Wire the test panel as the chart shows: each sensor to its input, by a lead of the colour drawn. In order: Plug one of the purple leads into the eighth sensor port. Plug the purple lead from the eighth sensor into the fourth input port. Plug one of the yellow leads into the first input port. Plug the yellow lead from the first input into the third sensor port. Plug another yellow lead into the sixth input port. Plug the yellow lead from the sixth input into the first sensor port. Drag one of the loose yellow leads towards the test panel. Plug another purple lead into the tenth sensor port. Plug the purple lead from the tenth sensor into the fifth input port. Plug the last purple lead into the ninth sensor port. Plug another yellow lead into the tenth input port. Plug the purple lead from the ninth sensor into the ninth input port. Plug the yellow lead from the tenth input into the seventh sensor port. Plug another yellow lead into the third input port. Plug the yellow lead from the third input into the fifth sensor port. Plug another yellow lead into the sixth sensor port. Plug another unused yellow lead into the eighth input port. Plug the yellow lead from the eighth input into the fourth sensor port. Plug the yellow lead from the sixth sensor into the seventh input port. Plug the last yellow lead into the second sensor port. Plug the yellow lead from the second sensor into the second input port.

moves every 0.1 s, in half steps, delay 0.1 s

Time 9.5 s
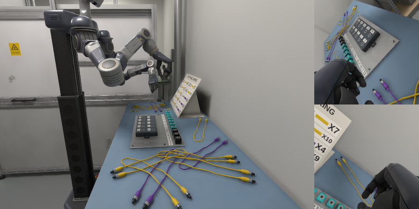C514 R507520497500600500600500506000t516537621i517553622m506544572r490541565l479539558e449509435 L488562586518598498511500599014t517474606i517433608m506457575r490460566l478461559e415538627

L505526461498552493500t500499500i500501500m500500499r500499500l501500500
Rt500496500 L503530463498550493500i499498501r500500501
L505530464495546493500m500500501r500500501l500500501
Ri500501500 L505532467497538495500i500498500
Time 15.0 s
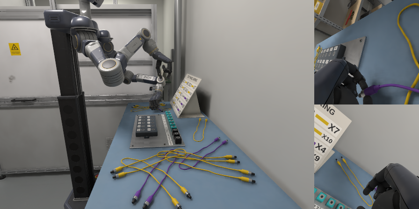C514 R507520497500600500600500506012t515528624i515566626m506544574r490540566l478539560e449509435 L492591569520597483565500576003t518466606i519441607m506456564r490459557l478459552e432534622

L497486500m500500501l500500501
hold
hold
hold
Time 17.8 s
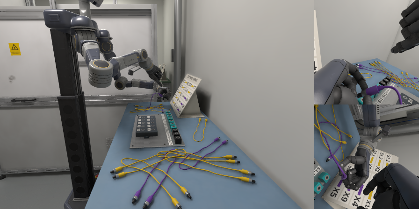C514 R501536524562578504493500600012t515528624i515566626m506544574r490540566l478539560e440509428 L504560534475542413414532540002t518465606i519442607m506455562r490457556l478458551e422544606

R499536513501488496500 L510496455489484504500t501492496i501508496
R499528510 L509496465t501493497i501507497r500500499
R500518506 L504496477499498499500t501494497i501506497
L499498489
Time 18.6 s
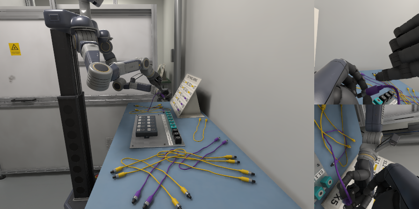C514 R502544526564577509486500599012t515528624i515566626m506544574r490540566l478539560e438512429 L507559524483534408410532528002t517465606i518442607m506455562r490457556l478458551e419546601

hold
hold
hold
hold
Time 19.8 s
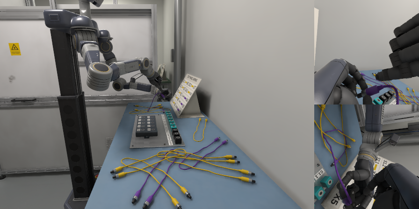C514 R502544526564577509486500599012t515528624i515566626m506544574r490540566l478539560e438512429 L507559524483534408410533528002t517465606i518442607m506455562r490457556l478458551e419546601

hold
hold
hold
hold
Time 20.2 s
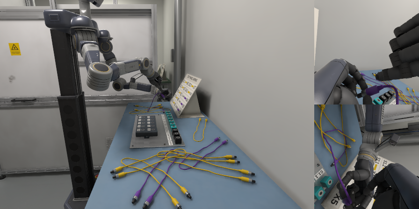C514 R502544526564577509486500599012t515528624i515566626m506544574r490540566l478539560e438512429 L507559524483534408410533528002t517465606i518442607m506455562r490457556l478458551e419546601

hold
hold
hold
hold
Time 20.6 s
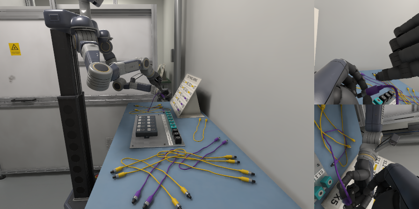C514 R502544526564577509486500599012t515528624i515566626m506544574r490540566l478539560e438512429 L507559524483534408410533528002t517465606i518442607m506455562r490457556l478458551e419546601

hold
hold
hold
Lt502494498
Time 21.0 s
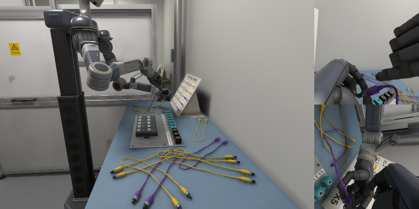C514 R502544526564577509486500599012t515528624i515566626m506544574r490540566l478539560e438512429 L507559524483534408410533528002t517465606i518442607m506455562r490457556l478458551e419546601

hold
hold
hold
hold
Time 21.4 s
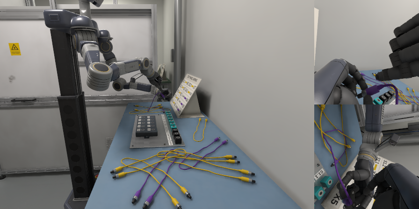C514 R502544526564577509486500599012t515528624i515566626m506544574r490540566l478539560e438512429 L507559524483534408410533528002t518466606i518442607m506455562r490457556l478458551e419546601

hold
hold
hold
hold
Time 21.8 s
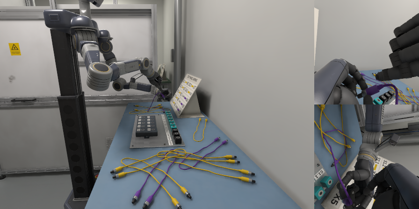C514 R502544526564577509486500599012t515528624i515566626m506544574r490540566l478539560e438512429 L507559524483534408410533528002t518466606i518442607m506455562r490457556l478458551e419546601

R497500500500498500500
R498500493510490501500
R502500483521484503500
R504500477526482504500
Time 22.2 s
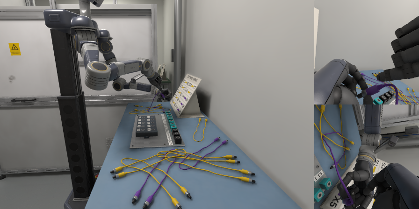C514 R502544526562576517481494598012t515528624i515566626m506544574r490540566l478539560e437511428 L507559525483534408410533528002t518466606i518442607m506455562r490457556l478458551e419546601

R504502480527482503500
R505508488523484501500
R503516497517488502500e485534516
R503522505
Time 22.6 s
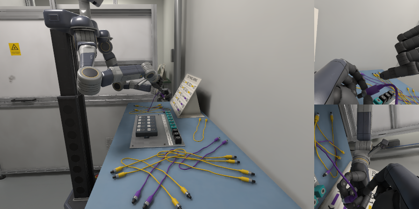C514 R503545522557573538469476592012t515528624i515566626m506544574r490540566l478539560e428516427 L507559524483534408410532529002t518466606i518442607m506455562r490457556l478458551e419546601

R502528510
R499526510
R498520509500500500500
R499512507
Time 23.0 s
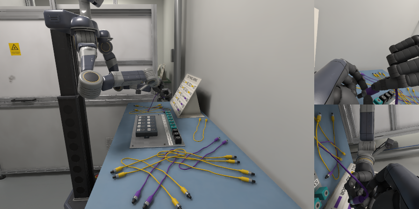C514 R504551524556572540468474591012t515528624i515566626m506544574r490540566l478539560e428520430 L507559524483534408410533528002t518466606i518442607m506455562r490457556l478458551e419546601

R499508504
hold
hold
hold
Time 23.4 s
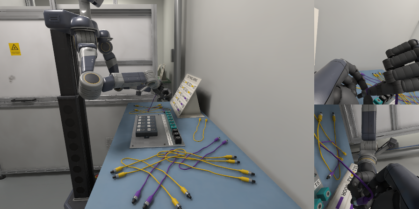C514 R504553525556572540468474591012t515528624i515566626m506544574r490540566l478539560e428522431 L507559524483534408410533528002t518466606i518442607m506455562r490457556l478458551e419546601

Rt500504500i500494500
hold
R500498500i501494500
Rt500503501i501494500
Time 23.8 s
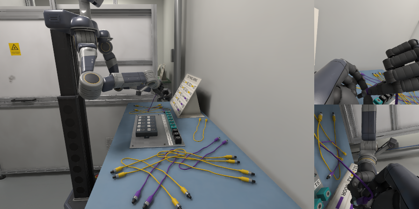C514 R504553525556572540468474591006t515531624i515561626m506544574r490540566l478539560e428522431 L507559524483534408410532528002t518466606i518442607m506455562r490457556l478458551e419546601

Rt500503501
Rt500504500i500500499
Rt501505498i501493498
Rt502514495i503483494m500500498r500501498l501500498 Lt500495498
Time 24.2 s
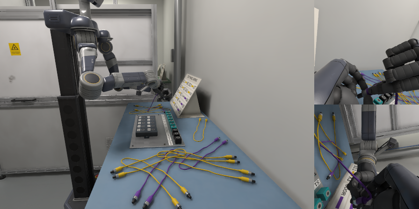C514 R504553525556572540468474591004t515533625i516559626m506544574r490540566l478539560e428522431 L507559524483534408410532528002t518466606i518442607m506455562r490457556l478458551e419546601

Rt502522491i504474489m500500497r500500497
Rt503525490i505473487m500500497r500500497l501500497
Rm500500497r500500497
Rm500500497r500500497l501500497
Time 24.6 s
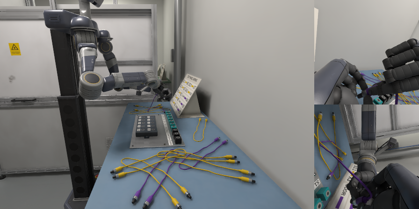C514 R504553525556572540468474591001t515535624i516557626m506544571r490540563l479539557e428522431 L507559524483534408410533529003t518466607i518442607m506455562r490457556l478458551e419546601

R497498500i505474488m500500497r500500497
Rm500500497r500500497l500500498
Rt502520492i504477490m500500497r500500497l500500498
Rt502515495i503482493m500500497l500500498
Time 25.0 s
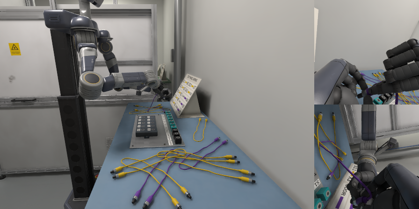C514 R504553525556572540468474591001t515535624i516557626m506544567r490540560l479539554e428522431 L507559524483534408410532529003t518466607i518442607m506455562r490457556l478458551e419546601

Rt502510497i502486495m500500497r500501498l500501498
Rm500500497
Rm500501498l500501499
Rr499501499l500501499
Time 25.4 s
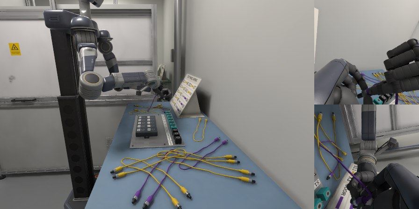C514 R504553525556572540468474591002t515534624i517557626m506544563r491541557l479540552e428522431 L507559524483534408410532529003t518466607i518442607m506455562r490457556l478458551e419546601

hold
Rt502512496r499501499l500501499
Rt502513496i502485494r500502499
Ri502484494
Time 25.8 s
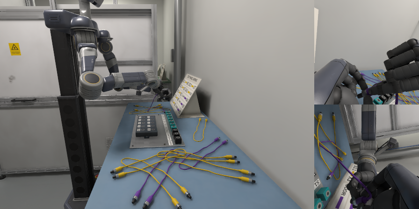C514 R504553525556572540468474591003t515534624i517557626m506545563r490542556l478541551e428522431 L507559524483534408410532529003t518466607i518442607m506455562r490457556l478458551e419546601

Rt502514496i502483494 Lt500497499i500503499
Rt502515495 Lt499500500i500501500
Ri503483493 Lt500502500i500499500
Rt502516495 Lt500503499i500497499
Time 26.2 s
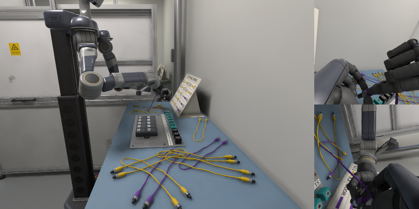C514 R504553525556572540468474591002t515534624i516557626m506545563r490543556l478542551e428522431 L507559524483534408410532528004t517467607i518441608m506455562r490457556l478458551e419546601

Ri502483493 Lt501504501i500496499
Ri501483493 Lt500504500i499495500m500501503r500501502l500501501
Lm500501506r500504504l501503503
Rt502518494i503482493 Lr500501505l500501504
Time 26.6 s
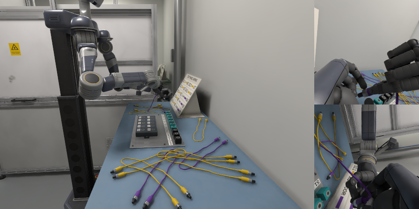C514 R504553524556572540468474591003t515533624i516557626m506545563r490543556l478542551e428522431 L507559524483534408410532528010t518471607i518436607m506456564r490458557l478459551e419546601

L499500507i500499500m500500506r500501503l500501503
L504500517m500500506r500499504l500501505
Ri504481492 L512502532t500499500i500501500m500500505r500501505l501501505
L519508551i500501500r500501505e518490519
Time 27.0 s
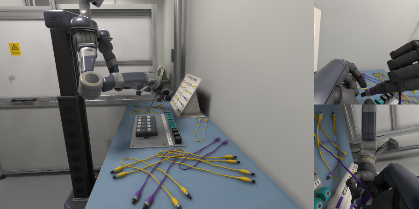C514 R504553524556572540468474591002t515534624i516557626m506545563r490543556l478542551e428522431 L508559527483534408410532528012t518472607i518435608m506456572r490459562l478461557e419546601

R500498494499500501500 L518508558507510498500r500500502
R503498481497502503500t504518493i498480491 L512508559519526493500r500500501
R510498458492508509500t507518494e503476481 L507508552529540488500
R516498434487516518500t509518494i499479491e509454468 L503506542536550484500
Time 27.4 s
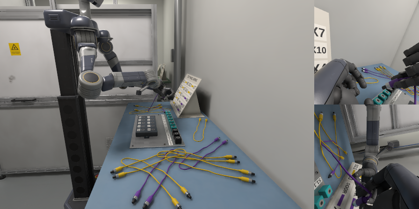C514 R505552521556574538470475592001t511535624i518556626m506545563r490543556l478542551e427521430 L511562539473544414416532543010t518471607i518435608m506456574r490460566l479461560e427542607

R523500414482524527500t509520493i503480492e513442464 L499502534537554479500
R528504399481528534500t505517494i503484494e519434466 L498502530535554475500
R529510395480530538500t501512496i502489496 L493502526531554471500
R530514396481532539500t499512496i502488495 L490502523529554467500
